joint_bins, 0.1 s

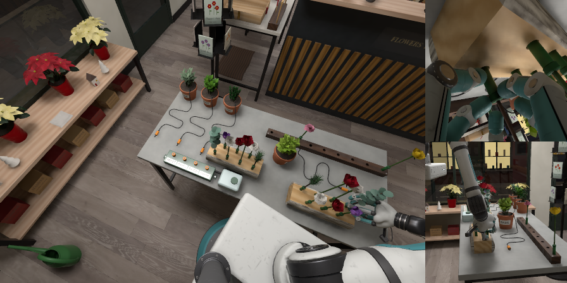R joints 45 68 87 -141 -63 21, 472 -213 105, 9 71 -70, 8 70 71, 43, tips 0 -30 147, 14 -3 144, 17 24 147, -17 24 147, -13 -2 143. Torso joints 886. Base. Camera -4 220 994, 39 27 -88, 56 -83 0

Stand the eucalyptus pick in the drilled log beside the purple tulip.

128 128 127 128 127 128 71 128 128 128 128 128 128 128 128 128 128 128 128 128 128 128 128 128 128 128
